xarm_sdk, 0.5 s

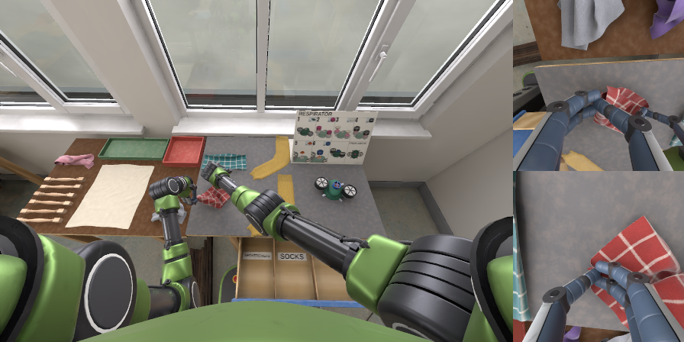R 573 205 777, -3 -1 -100, -96 -27 3, 0, tips 0 -6 145, 12 5 147, -12 0 145. L 460 296 853, -1 -7 -100, 99 -17 0, 0, tips 0 1 144, 12 -6 148, -12 -9 144. Base. Head 0 57. Camera 102 2 1651, 54 0 -84, 0 -100 0
right.set_servo_cartesian([572.8, 205.0, 777.4, 178.3, 0.0, -74.1])
right.set_gripper_position(0)
right.move_thumb(0.0, -5.9, 145.1)
right.move_index(11.5, 4.6, 147.2)
right.move_middle(-11.5, 0.2, 145.4)
left.set_servo_cartesian([460.1, 296.5, 853.0, -179.8, 4.1, 80.4])
left.set_gripper_position(0)
left.move_thumb(0.0, 1.3, 143.6)
left.move_index(11.5, -6.0, 147.7)
left.move_middle(-11.5, -9.3, 144.4)
base.move(0.0, 0.0, 0.0)
head.move(0.1, 57.2)

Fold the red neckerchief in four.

right.set_servo_cartesian([570.6, 203.0, 772.4, 178.0, -0.1, -74.2])
right.set_gripper_position(1)
right.move_thumb(0.0, 18.4, 130.0)
right.move_index(11.5, -18.2, 134.5)
right.move_middle(-11.5, -17.0, 135.9)
left.set_servo_cartesian([460.5, 296.6, 852.8, -179.8, 4.1, 80.5])
left.set_gripper_position(1)
left.move_thumb(0.0, -20.3, 129.5)
left.move_index(11.5, 17.6, 134.9)
left.move_middle(-11.5, 5.1, 137.8)
base.move(0.0, -0.1, 0.0)
